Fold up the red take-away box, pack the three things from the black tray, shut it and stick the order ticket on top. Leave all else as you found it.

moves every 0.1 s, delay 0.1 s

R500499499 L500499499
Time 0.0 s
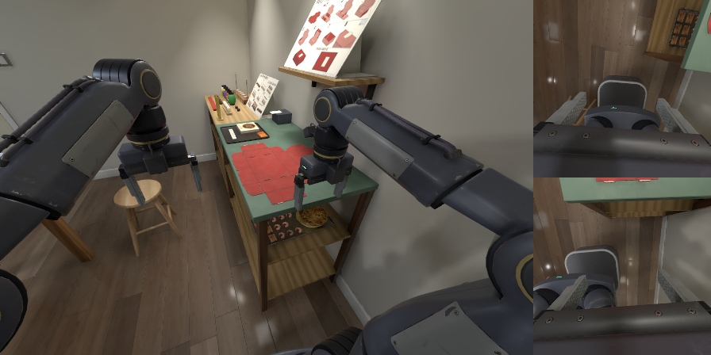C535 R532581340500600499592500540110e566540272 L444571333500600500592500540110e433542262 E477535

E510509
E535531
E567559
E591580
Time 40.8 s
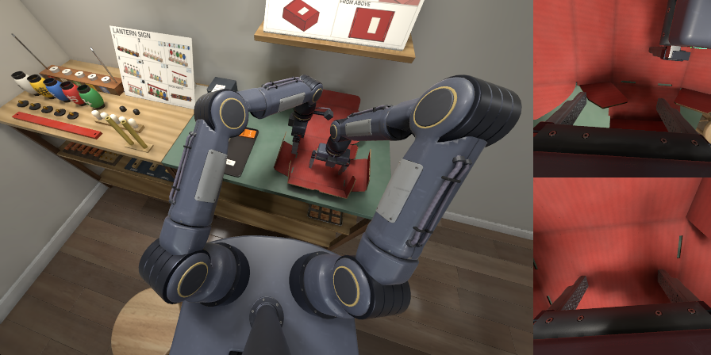C560 R560666356500600500596500472110e570548306 L530649379499600495471495404110e475570331 E505560

L492489475488500504500
L492493473490501504500
L493498476491500503500
L494500480492500502500
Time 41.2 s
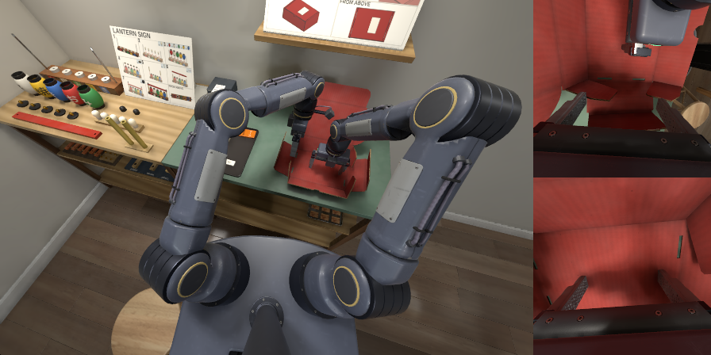C560 R560666356500600500596500472110e570548306 L527645370493598479472478407110e475570331 E505560

L494501483494500501500
L494503481499500500500
L493505480504500499500
L495504486
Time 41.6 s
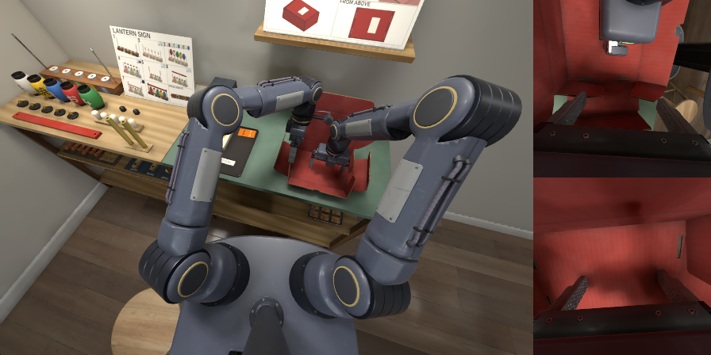C560 R560666356500600500596500472110e570548306 L525646362493597475472474408110e472567330 E505560

hold
hold
L500500499
L499501498501500500500
L499505497507500498500
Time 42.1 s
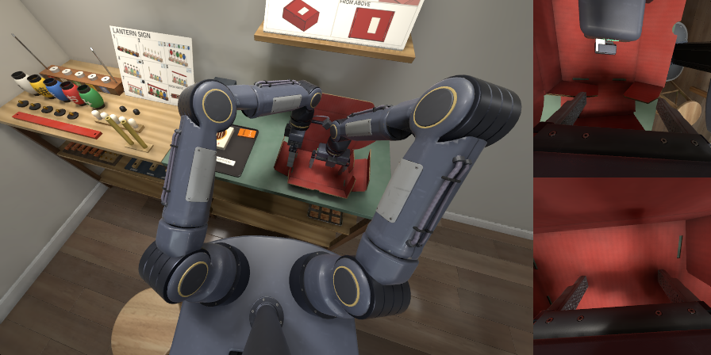C560 R560666356500600500596500472110e570548306 L524647360493597478472477407110e469563328 E505560

L498508496512500497500
L499506496509500497500
L500503499503500499491
L501503504499500500500
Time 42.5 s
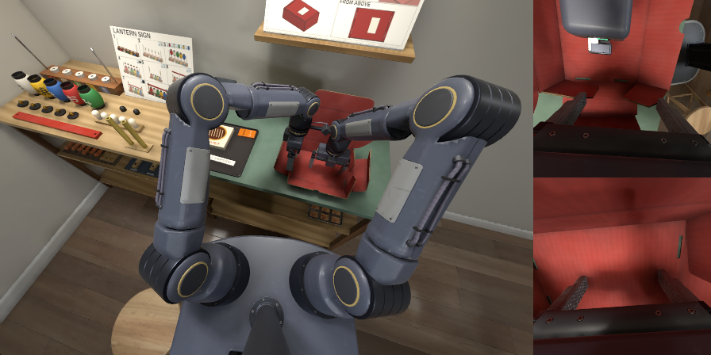C560 R560666357500600500596500472110e570548306 L524648359497599490471489405110e466558325 E505560

L502504508498500501474
L503504510
L503506511500500500460
L503509511501500499460
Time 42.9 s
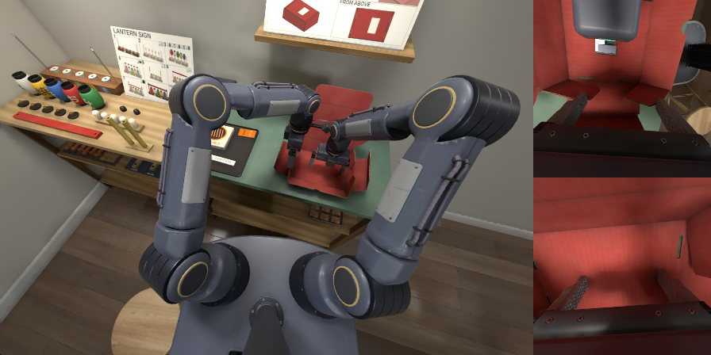C560 R560666357500600500596500472110e571549307 L525647361496599489471489405108e468559326 E505560

L503512511502500499460
L502515509503500499500
R500507498 L501516506505500499460
L500515500496501501460
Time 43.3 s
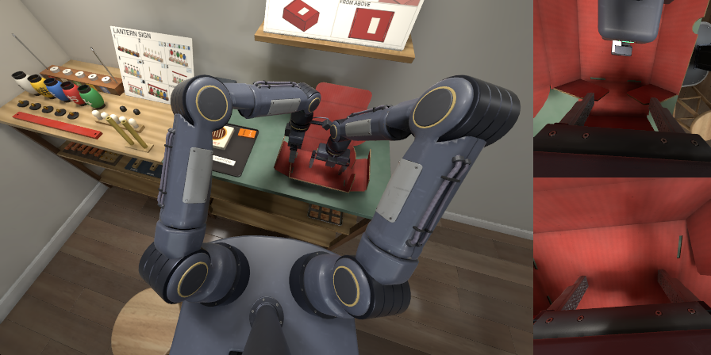C560 R560666357500600500596500472110e570549306 L526648366499600495472495404079e468560326 E505560

L499513497487501504462
L499510498489500503500
hold
L499502499499500500500
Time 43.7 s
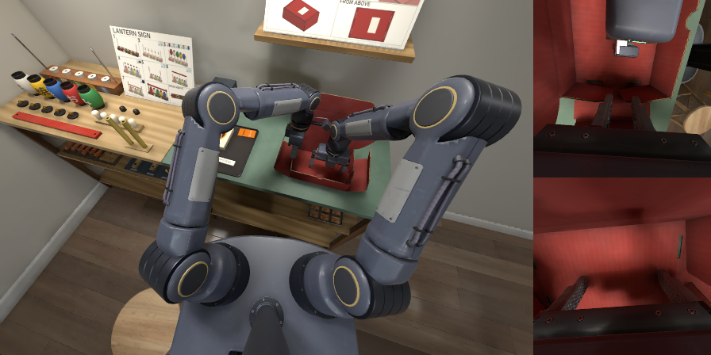C560 R560666356500600500596500472110e570548306 L526651365495599484471484406026e471566329 E505560

hold
hold
R502484499500500500460
R504462500500500500460
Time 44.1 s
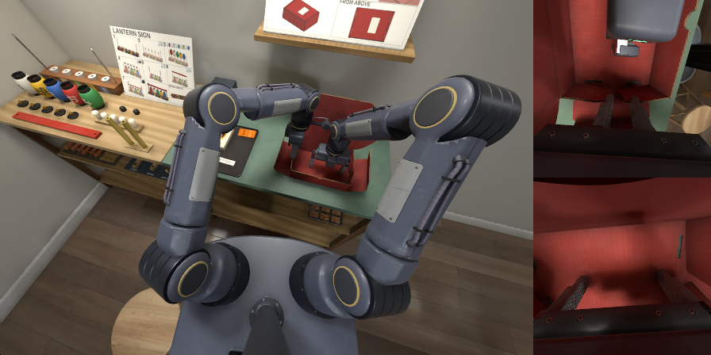C560 R560666356500600500596500472110e570548306 L526651365495599484471483406026e471566329 E505560

R506446501501500500460
R510445500501500502500
R520451499503500510500
R532459499505500519461
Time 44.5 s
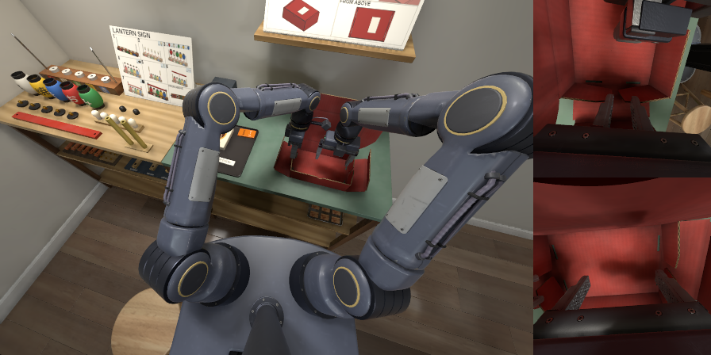C560 R563647357499600501596501472095e573541294 L525651365495599484471483406026e470566329 E505560

R543469498507500524500 L500503499
R550478497508501526500
R552487496508501525500 L500504499
R553492496509500525500
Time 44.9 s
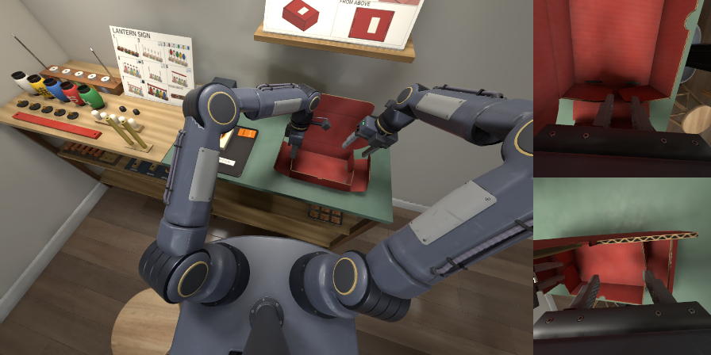C560 R579633356468594510590534473070e587540282 L525651365495599484471483406026e470566329 E505560

R553499495509500525500 L499504499
R551508494508501524500
R540524492508501525500
R523539491508500524500
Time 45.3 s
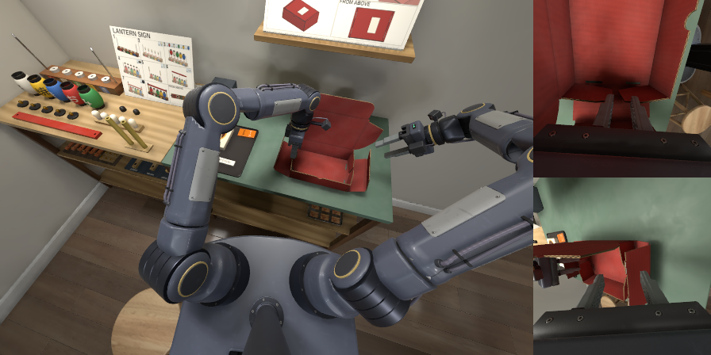C560 R602633354437575521571567478056e603551283 L525651365495599484471483406026e470566329 E505560

R501547492507500521500
R484548493505501516500
R475534498504502508500
R474521503503503502500
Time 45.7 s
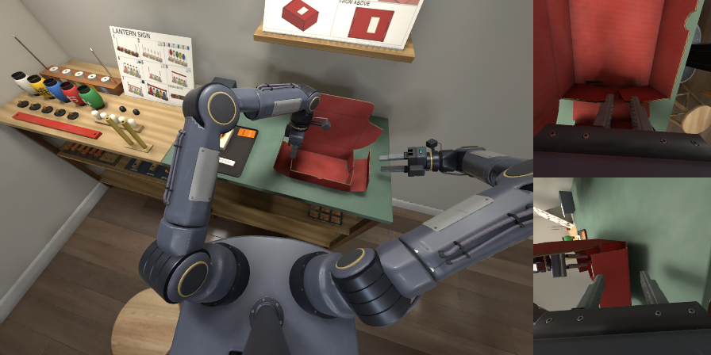C560 R605651351418549528547587486056e617571286 L525651365495599484471483406026e470566329 E505560

R476509506502504499500
R477502506502505499500
R477495506502505498500
R478491505501504496500
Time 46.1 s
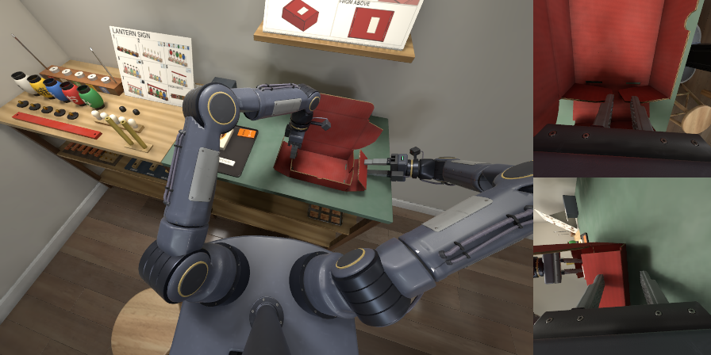C560 R595656354419546535545588487056e617571286 L525651365495599484471483406026e470566329 E505560

R480489505499503490500
R483489504498503484500
R484491504496503480500
R483493504495502478500
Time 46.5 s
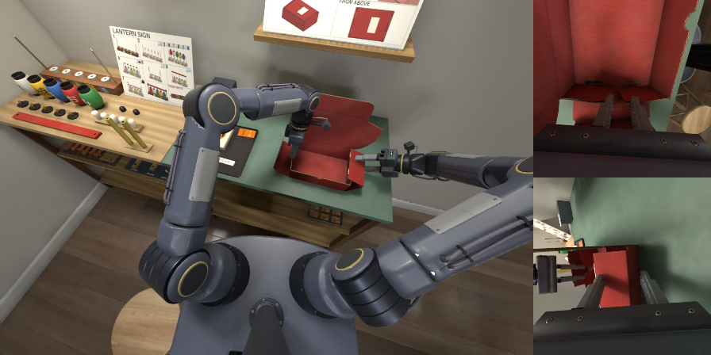C560 R587653356428557539556582484056e611561284 L525651365495599484471483406026e470566329 E505560

R482496504495502475500
R483499504495501475500
R485501504494501477500
R487503503494500479500
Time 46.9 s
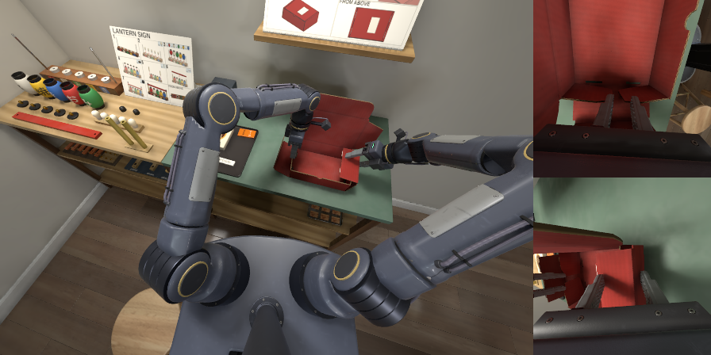C560 R581651358453581535579556477056e597547283 L525651365495599484471483406026e470566329 E505560

R491506502494500481500
R495509501495500482493
R501511500499501480500
R505512501503502479480
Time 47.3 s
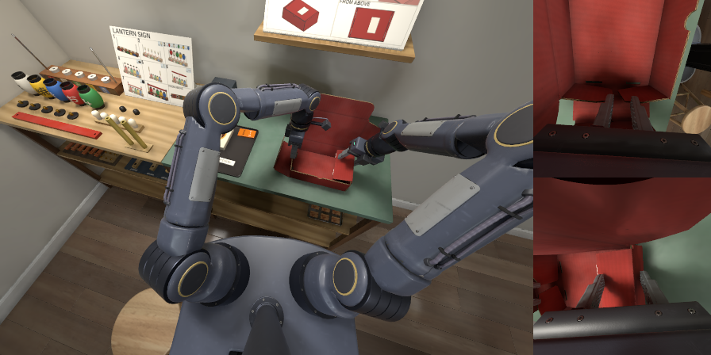C560 R577653359479594529592529473056e584541288 L525651365495599484471483406026e470566329 E505560

R509510502509503479500
R510508503514502479466
R510507504518501484500 L499504499
R508506505518500491490
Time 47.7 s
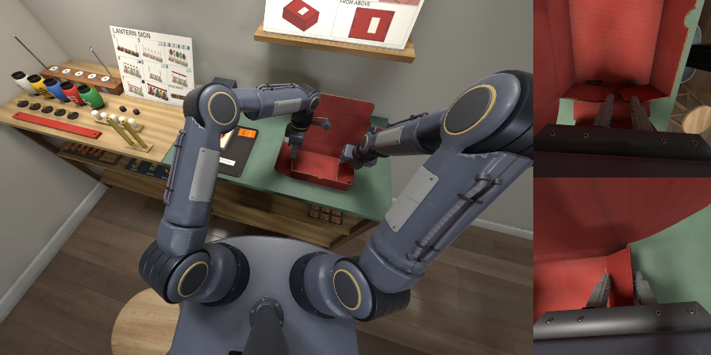C560 R581658360509591540596503471031e567539294 L526651365495599484471483406026e470566329 E505560

R507509505515500495490
R506511503509501497486
R503510502
R500510502501501499500
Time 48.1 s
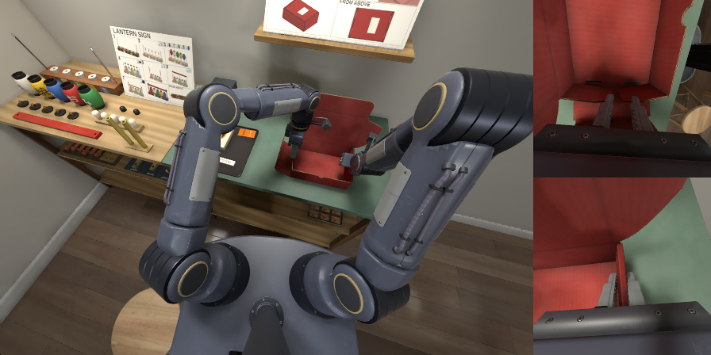C560 R584659361517580558596500472013e562540298 L526652365495599484471483406026e471566330 E505560

R500511501
R499514500
R499517500499501500497
R499517500
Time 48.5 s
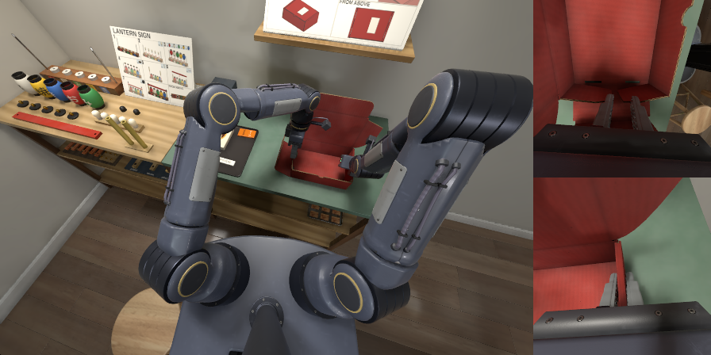C560 R584661362517578560596500472011e562542301 L526651365495599484471483406027e471566330 E505560

R499520500
R498522500
hold
R498519501 L500504500500500501500
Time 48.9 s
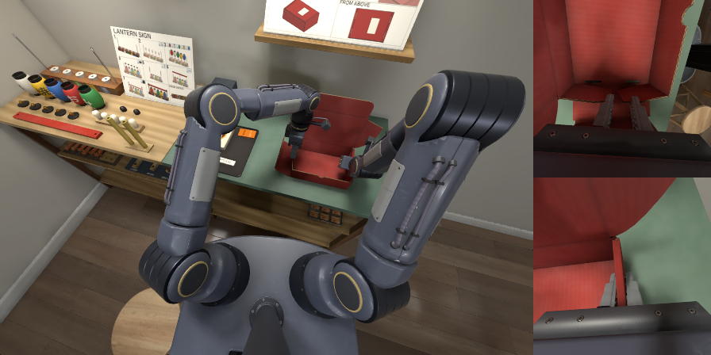C560 R585663362517580558596500471010e563543303 L526652366496599484472483406026e471566330 E505560

hold
hold
R499506502504499499497
R500496502504499499497
